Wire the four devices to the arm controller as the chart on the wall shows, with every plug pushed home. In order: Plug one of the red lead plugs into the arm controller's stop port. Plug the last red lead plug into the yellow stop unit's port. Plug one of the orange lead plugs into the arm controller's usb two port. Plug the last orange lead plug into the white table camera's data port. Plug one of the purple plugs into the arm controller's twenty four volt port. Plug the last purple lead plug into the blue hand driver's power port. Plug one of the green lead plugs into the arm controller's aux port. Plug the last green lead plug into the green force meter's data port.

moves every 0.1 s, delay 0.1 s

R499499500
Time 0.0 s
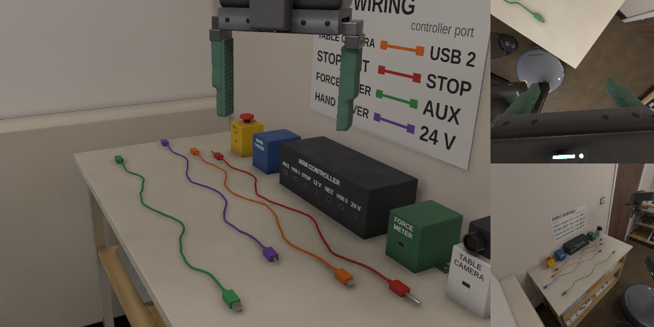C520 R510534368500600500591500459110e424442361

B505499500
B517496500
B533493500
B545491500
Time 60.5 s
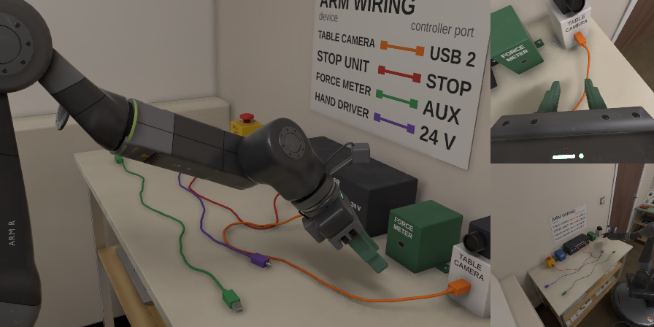C520 R549601417567574499499500400040e433516389

R458503526500518500500
R458503526500518500500
R458503526501517501500
R459506525501516501500
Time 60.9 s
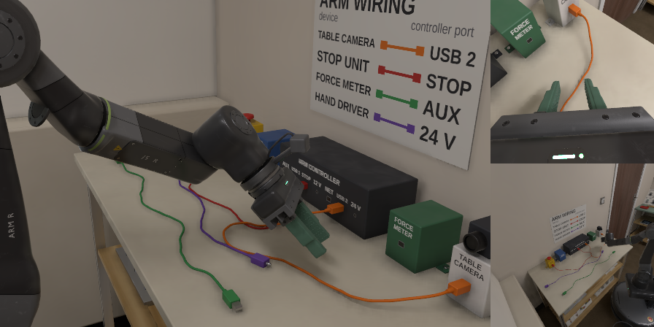C520 R530602429565573481472500404040e428516391

R460509524500516501500
R463511522500514501500
R467513520501512501500
R475511515501510501500
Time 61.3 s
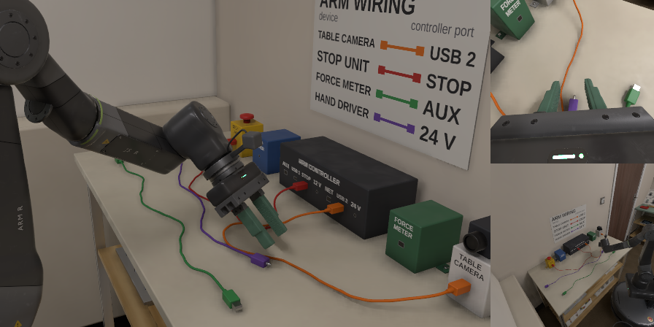C520 R511606440559573466449501414040e428517400

R482509511500507502500
R490505506
R497502502500501501500
hold
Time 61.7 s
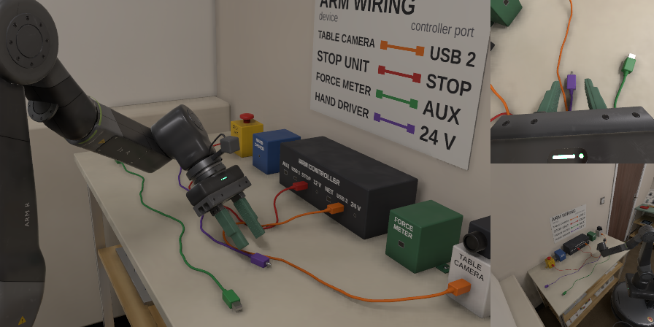C520 R504609445555574461442500419040e428518404

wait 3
R500500499
hold
hold
R500500500
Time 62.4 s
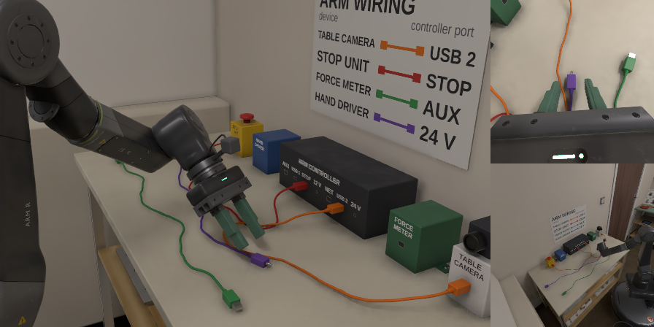C520 R504609445554574461442500419040e428518404

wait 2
R503506497500502500500
R507513495501505500500
R508515495501505500500
R507513496500505500500
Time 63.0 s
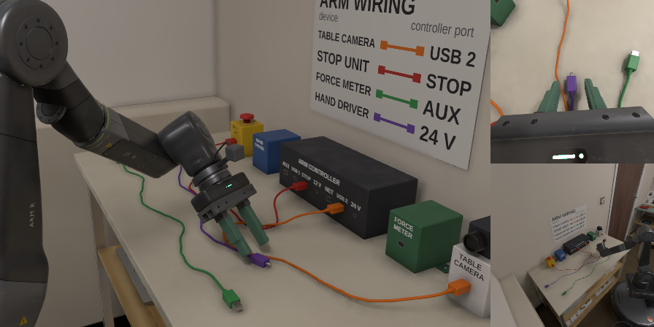C520 R507614443552575458437500422040e431519407

R504508497
hold
hold
hold
R499499500500500500460
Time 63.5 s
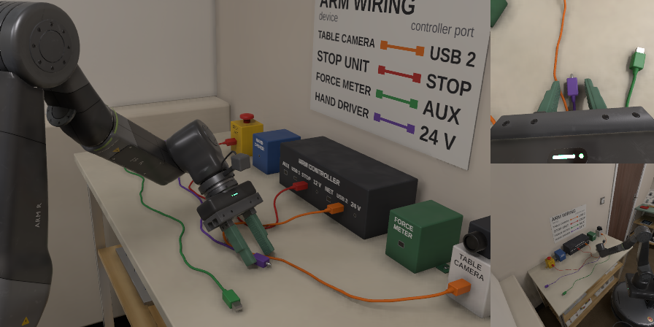C520 R508616443551574457435500424040e433520409

hold
hold
hold
hold
hold
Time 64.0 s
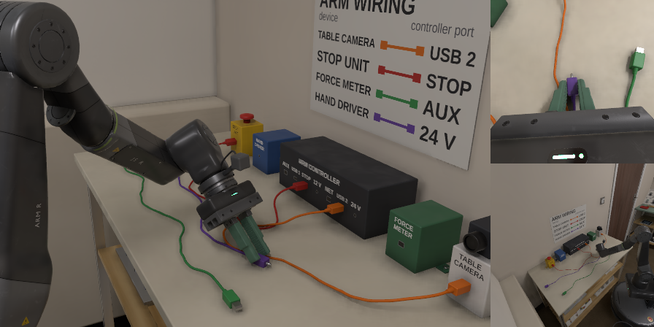C520 R508616443551574457435500424017e433520409

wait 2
R501498500500498500500
R504495502500495500500
R507492504500492499500
R509490505501489499500
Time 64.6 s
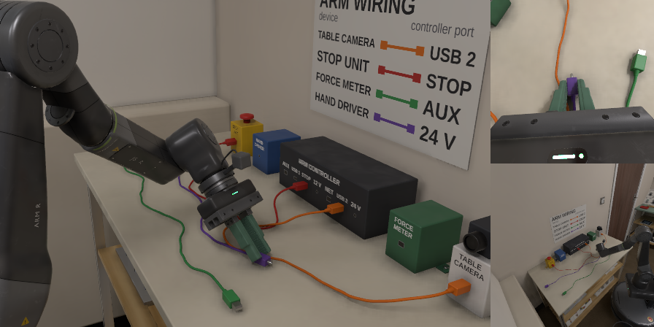C520 R509615443552575458438500422017e432520408

R510489506500488500500
R511488507500487500500
R512489508500486500500
R513491508500485500500
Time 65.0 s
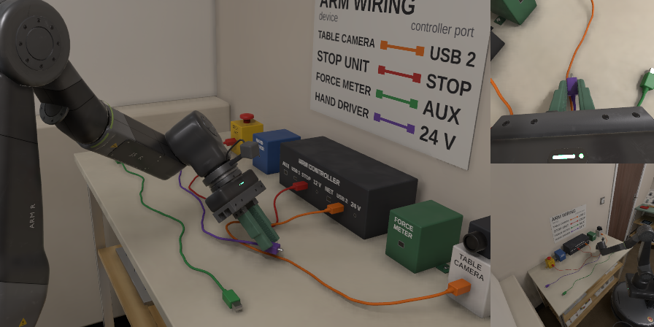C520 R514610446560574470455500410017e431518403

R515494509500485499500
R516496510501484499500
R517497511500483500500
R517498512500482500500
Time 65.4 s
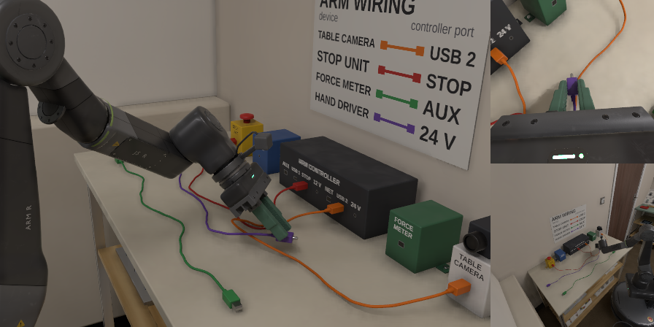C520 R521608451565574486478500402017e431518401

R517499512500482500500
R517499511500483500500
R517498511501483500500
R516499512501483500500
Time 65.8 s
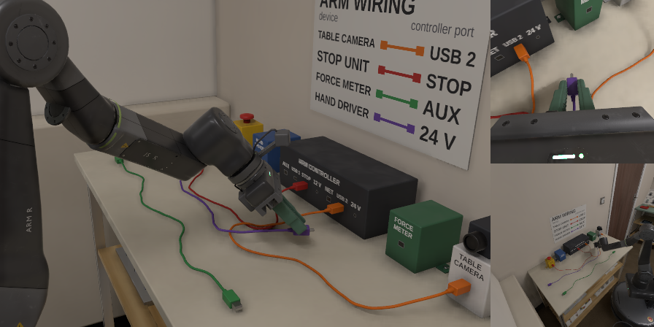C520 R528608456567574501502500400017e433518400

R516499512500483499500
R516499511500484499500
R516500510500486500500
R515502510500487500500
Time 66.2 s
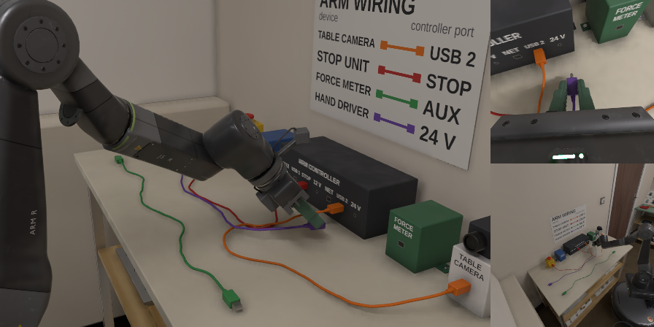C520 R536608461564574518527500404017e436519401

R513502509500489500500
R510501507500491499500
R507501504500494499500
hold
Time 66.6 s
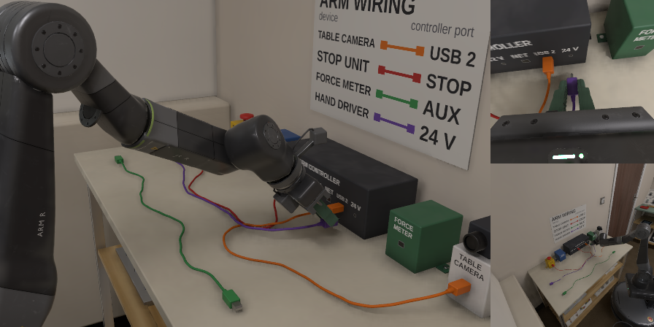C520 R542609465560574530544500410017e441520403

hold
hold
R499499500
hold
R501499501500500501500
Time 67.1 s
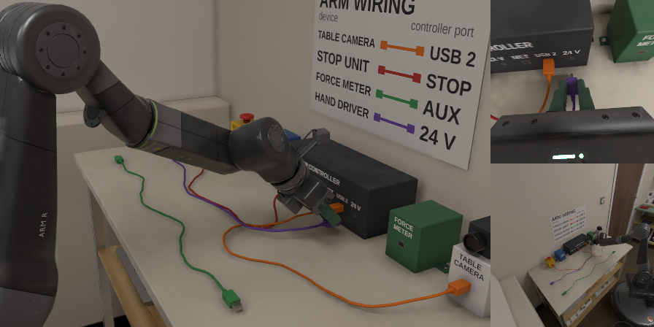C520 R543609466560574530545500411017e441520403

R503498501
R504498501
R504498501
R505498502
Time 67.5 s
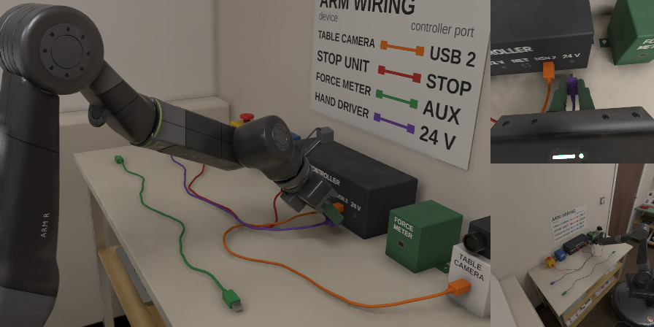C520 R544608466559574530545500411017e442521404

R505498502
R504498501500500501500
R504497501
R504498501
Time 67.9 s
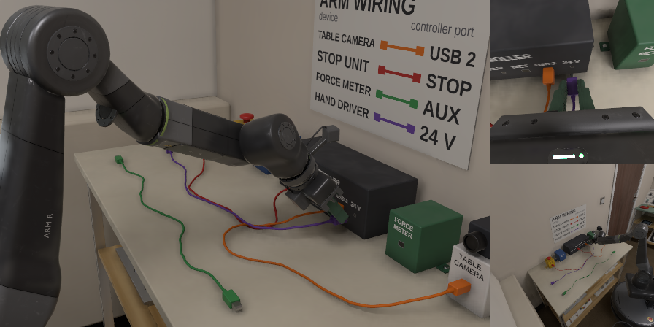C520 R547608467559575530545501411017e444522405

R504499501
R505500501
R505501502
R504501502
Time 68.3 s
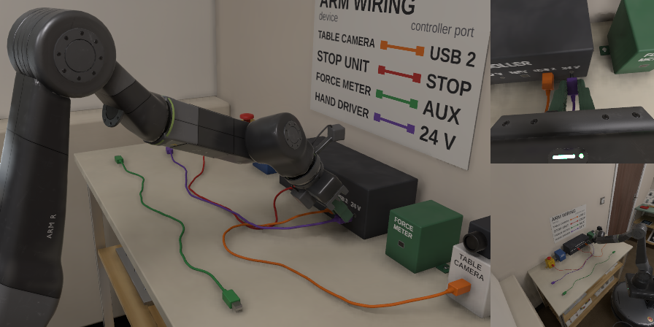C520 R549608468559575530545501411017e446522406

R503500501
R504501502
R505500502
R506500503
